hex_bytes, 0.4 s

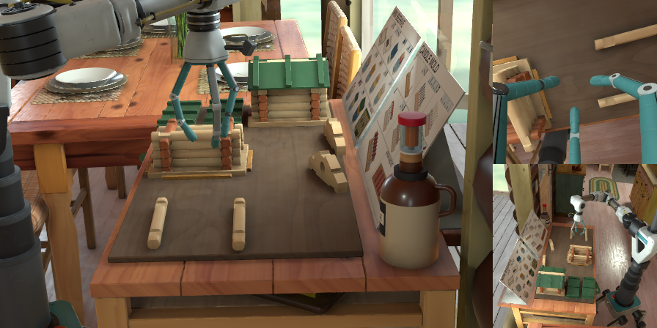R -89 486 1459, 0 100 0, -70 0 -72, 53, tips 0 -32 200, 28 16 199, -29 17 200. Base. Camera 620, -2 35 94, 100 4 0

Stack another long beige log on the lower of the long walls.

B5C99184F814803BD3B35800800800800800800800800800800800800
